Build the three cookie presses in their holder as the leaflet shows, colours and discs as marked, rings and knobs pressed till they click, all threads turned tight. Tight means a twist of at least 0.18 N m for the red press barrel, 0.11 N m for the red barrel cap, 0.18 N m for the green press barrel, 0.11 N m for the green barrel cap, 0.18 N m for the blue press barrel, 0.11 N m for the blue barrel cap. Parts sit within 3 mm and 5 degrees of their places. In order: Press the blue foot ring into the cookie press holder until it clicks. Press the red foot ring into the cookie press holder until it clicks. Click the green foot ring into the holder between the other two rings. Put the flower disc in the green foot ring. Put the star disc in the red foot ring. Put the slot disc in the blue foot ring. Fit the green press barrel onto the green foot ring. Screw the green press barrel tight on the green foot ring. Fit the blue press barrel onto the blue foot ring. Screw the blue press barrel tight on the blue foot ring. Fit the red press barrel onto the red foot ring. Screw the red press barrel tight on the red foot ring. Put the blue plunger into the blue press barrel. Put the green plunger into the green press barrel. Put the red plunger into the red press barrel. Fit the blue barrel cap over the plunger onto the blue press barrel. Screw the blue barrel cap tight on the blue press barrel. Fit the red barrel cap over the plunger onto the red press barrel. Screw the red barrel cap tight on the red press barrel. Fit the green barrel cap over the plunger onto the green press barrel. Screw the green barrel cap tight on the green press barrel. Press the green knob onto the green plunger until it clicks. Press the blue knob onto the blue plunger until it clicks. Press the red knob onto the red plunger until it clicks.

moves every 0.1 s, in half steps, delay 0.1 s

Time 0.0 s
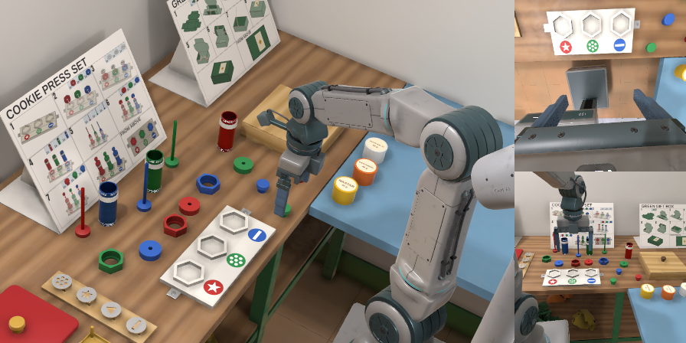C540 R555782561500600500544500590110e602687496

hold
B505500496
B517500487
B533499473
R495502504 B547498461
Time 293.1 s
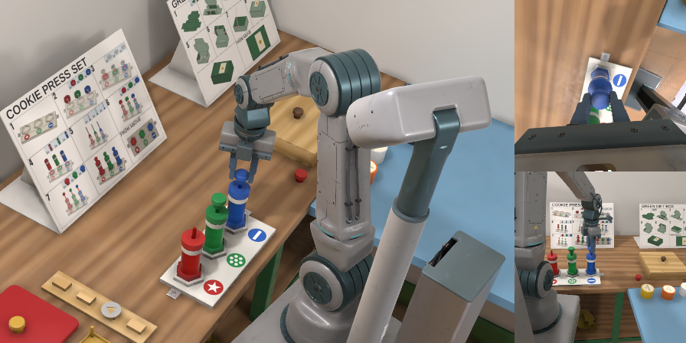C540 R532803594500600500599500484045e562690532

hold
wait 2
R501496498
R502488496
R503464499
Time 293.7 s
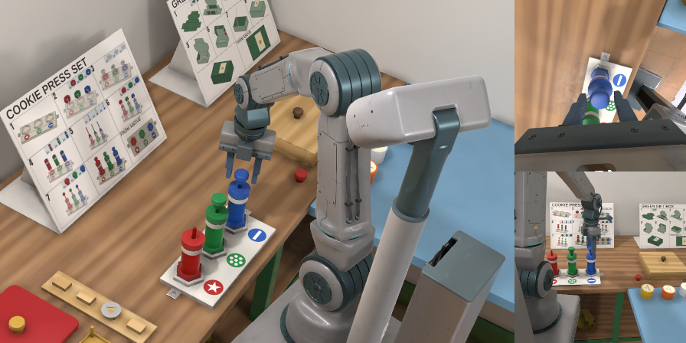C540 R532802594500600500599500484045e562690531

R510446508500498500503
R532452537500496500500
R558476568498494499504
R576508593498492499500
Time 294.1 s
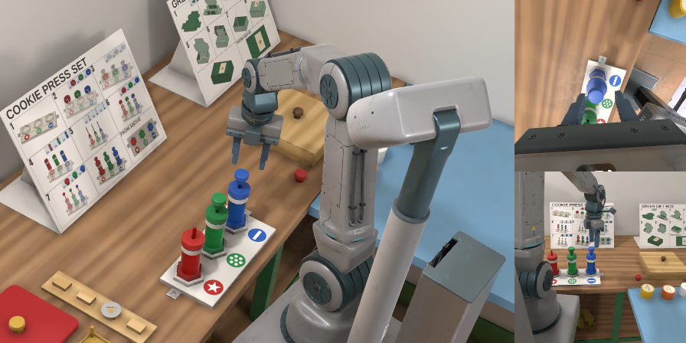C540 R538793601500600500599500486052e565689531

R585532601500490500504
R588552600501488498500
R586562599503488499500
R581576595503488499500
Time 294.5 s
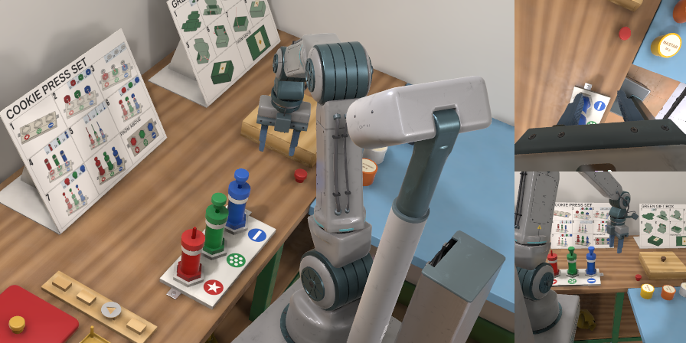C540 R553801619500600499600500493056e560693543

R577584589503490499500
R569594579501490498500
R556592567500492500500
R537576546
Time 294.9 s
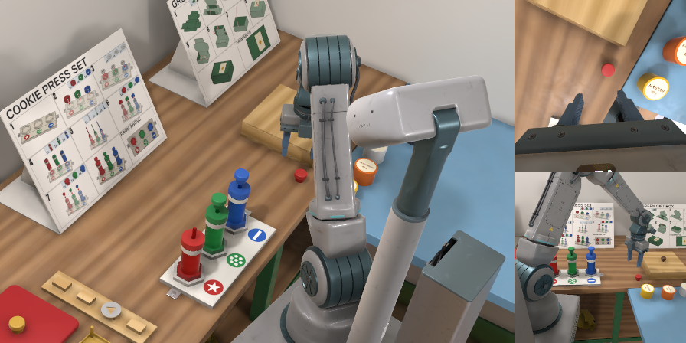C540 R569820638500600499600500501056e560707570

R521552526
R507524509
R501508503503500499500
hold
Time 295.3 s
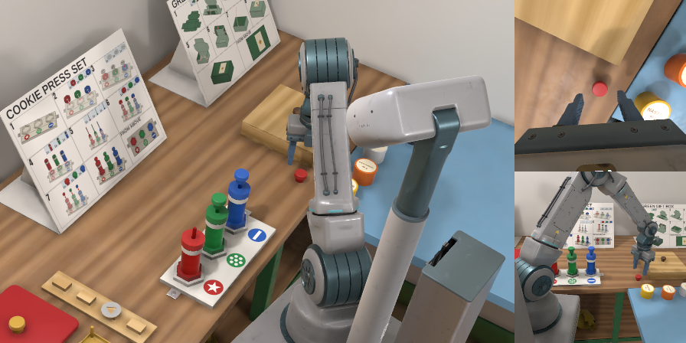C540 R572827641500600499600500501056e561712576

hold
R500512500
R500526500500500500496
R500542500
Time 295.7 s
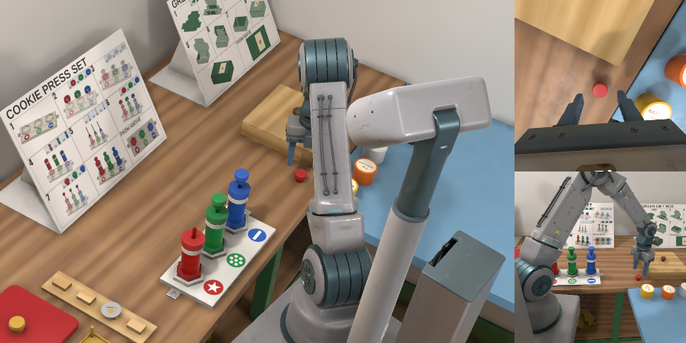C540 R572830641500600500600500501052e561712577

R500548500500500500495
R498542499
R498530499
R500514500
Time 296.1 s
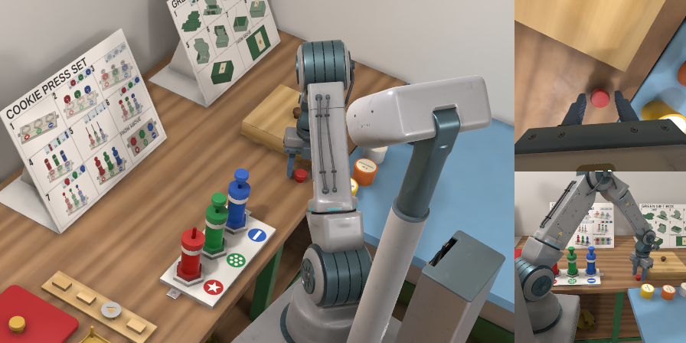C540 R572838641500600500600500501047e561716581

hold
hold
R500500500500500500470
hold
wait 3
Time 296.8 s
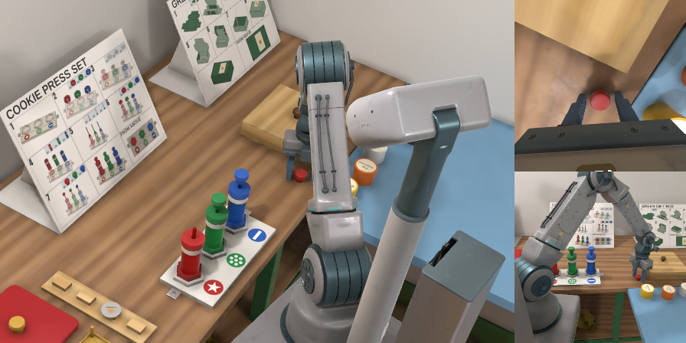C540 R572839641500600500600500501047e561717581

hold
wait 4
R500488500
R499476497
R491454481500498500500
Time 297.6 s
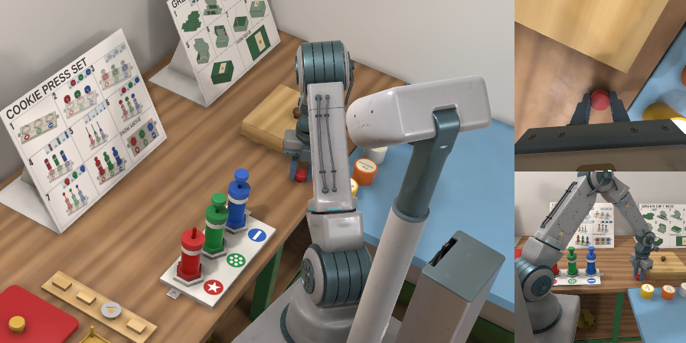C540 R572837641500600500600500501030e561716580

R482436460500496500500
R468414437500494500500
R460406420500492500500
R451406410497490501500
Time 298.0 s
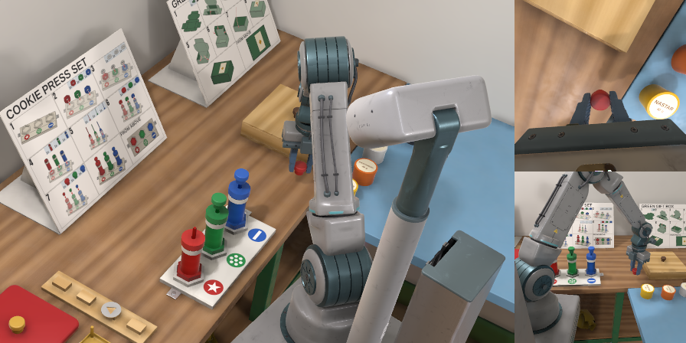C540 R568823632500600501600500505030e560703564

R445410403497488501500
R440414401498486499500
R436420399498486499500
R433426396497486501500
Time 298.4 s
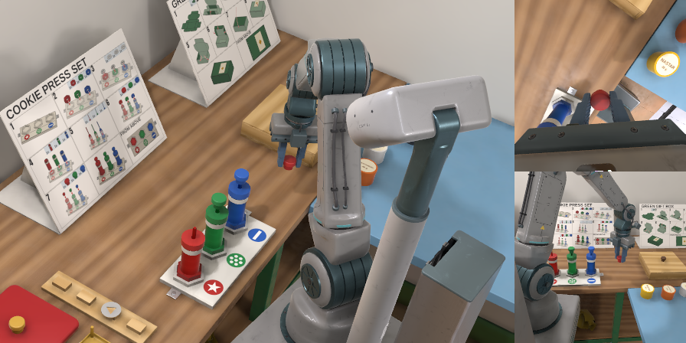C540 R558807615500600501599500512030e562694546

R430432394497486501500
R426438393497484501500
R420446390498484499500
R416458391498486499500
